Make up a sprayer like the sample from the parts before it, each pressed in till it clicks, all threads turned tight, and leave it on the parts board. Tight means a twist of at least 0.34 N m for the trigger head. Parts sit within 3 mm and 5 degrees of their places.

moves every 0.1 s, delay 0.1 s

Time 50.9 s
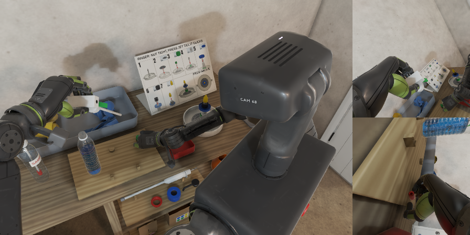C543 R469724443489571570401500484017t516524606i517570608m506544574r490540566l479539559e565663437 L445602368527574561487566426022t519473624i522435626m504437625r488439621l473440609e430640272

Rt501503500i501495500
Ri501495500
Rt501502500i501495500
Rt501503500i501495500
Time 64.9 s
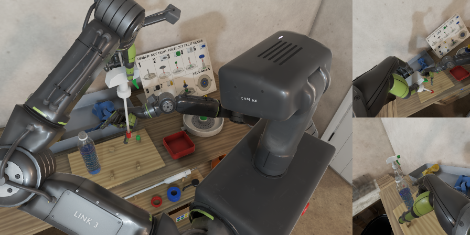C543 R444677411446551433417484554065t515492624i515600626m507544574r490540566l478539560e564668433 L469590384501600509545507411022t518473624i521435626m503437625r488438621l473440609e439588307

R483537505479516509500 L498496505496493497500e510487504
R483533503480515508500 L499498502499497499500e504494502
R484528501483513507500
R487519500488509505500
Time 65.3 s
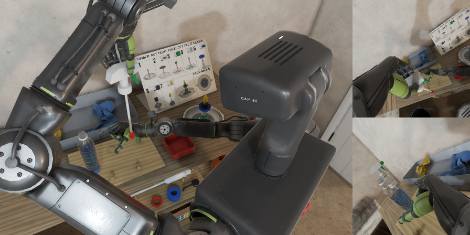C543 R436691414427523435433495574065t515492624i515600626m507544574r490540566l478539560e563682421 L469589386504600504553501415022t518473624i521435626m503437625r488438621l473440609e444581308

R492512500493506503500
R497504501 Lt501469488i499519493r500505498
R500501500499501500500
hold
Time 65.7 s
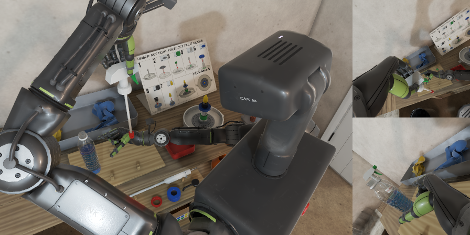C543 R433696414422514439439500579065t515492624i515600626m507544574r490540566l478539560e560684417 L469590386504600504553501415022t518473624i522435626m503437625r488439621l473440609e443581308

hold
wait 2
R500498497 L500499498
hold
hold
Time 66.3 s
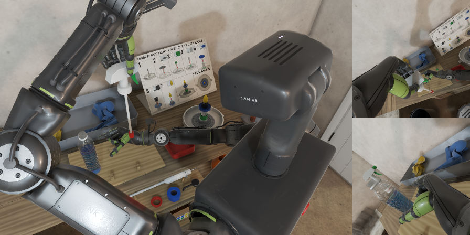C543 R433696414422514439439500579065t515492624i515600626m507544574r490540566l478539560e559685417 L469590386504600504553501415022t518473624i522435626m503437625r488439621l473440609e443581308

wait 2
Rm500500501
Rt500499500i502503499m499501512r500499505l501500501
Rt500498500i504505499m498511533r499502527l501498514
Rt500497499i505506499m498539547r497529551l499510538
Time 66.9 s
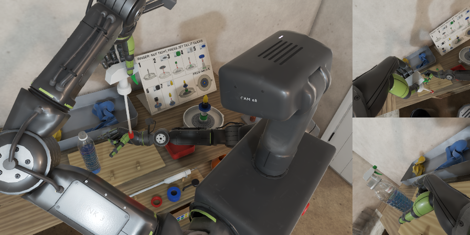C543 R433696414422514439439500579065t515491624i515600626m506544577r490540567l479539560e559685416 L468590386504600504553501415022t518473624i522435626m503437625r488439621l473440609e443581308

Rt500497499i504506498m498559537r497556549l494542546
Rm499551517r499557528l492562529
Rm500524502r500537506l494551506
Rm500509500r500519498l498528493
